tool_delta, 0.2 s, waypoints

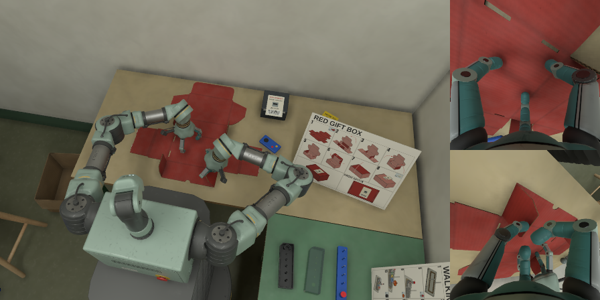R -57 1333 634, -27 96 6, -94 -28 19, 10, tips 0 0 147, 16 9 108, -17 10 109. L -168 1386 804, 1 100 0, -75 0 66, 81, tips 0 46 146, 45 -24 146, -42 -24 146. Base. Camera 2163, 0 88 48, 100 0 0

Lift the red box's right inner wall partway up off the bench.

R499487465518501500500t500500500i500500500m500499500 L502502512499501500502t500504501i497499501m500500501 B500500500
